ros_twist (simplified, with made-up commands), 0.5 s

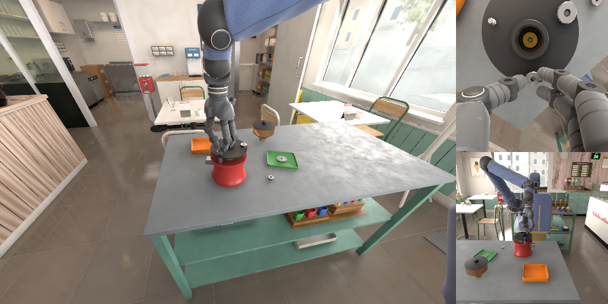R 622 -42 1038, 0 1 -100, -75 -66 -1, 14, tips 0 -19 177, 15 17 178, -15 17 178. Camera 143 -15 1336, 82 -10 -57, -12 -99 0

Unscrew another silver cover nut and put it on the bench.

twist: {linear: {x: 0.000, y: -0.006, z: 0.000}, angular: {x: -0.01, y: 0.02, z: -1.87}}
gripper: {position: 0.014}
thumb: {thumb_x: 0.000, thumb_y: 0.000, thumb_z: 0.000}
index: {index_x: 0.000, index_y: 0.000, index_z: 0.000}
middle: {middle_x: 0.000, middle_y: 0.000, middle_z: 0.000}
